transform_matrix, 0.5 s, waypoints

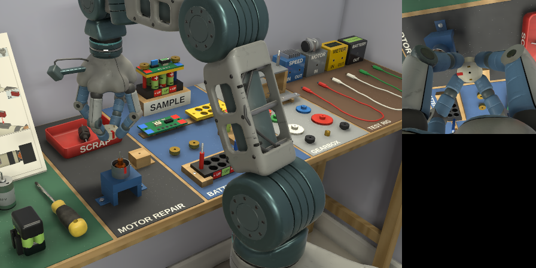R 635 54 127, 1 0 -100, 53 -85 0, 29, tips 0 -23 156, 24 0 157, 0 25 157, -23 0 157. Base. Camera -145 540 639, 63 -60 -49, -67 -74 5
matrix: 0.850 0.526 0.009 0.635 0.526 -0.850 0.003 0.054 0.009 0.003 -1.000 0.127; gripper: 0.029; thumb: 0.000 -0.023 0.156; index: 0.024 0.000 0.157; middle: 0.000 0.025 0.157; ring: -0.023 0.000 0.157
base: 0.000 0.000 0.000

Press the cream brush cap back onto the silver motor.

matrix: 0.853 0.522 0.007 0.580 0.522 -0.853 -0.006 0.065 0.003 0.009 -1.000 0.128; gripper: 0.014; thumb: 0.000 0.008 0.136; index: -0.021 0.000 0.121; middle: 0.000 -0.021 0.121; ring: 0.022 0.000 0.121
base: 0.000 0.000 0.001
